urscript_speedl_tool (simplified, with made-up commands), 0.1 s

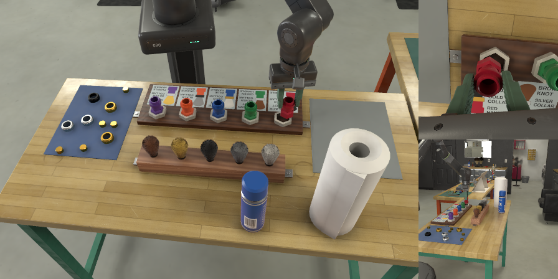R 173 707 705, 0 100 0, -100 0 -4, 35. Camera 1566, -5 77 64, 100 6 0

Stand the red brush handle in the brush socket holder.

speedl(in_tool([-0.002, 0.015, -0.001, 0.00, 0.00, 0.00]), a=5)
rq_move(188)
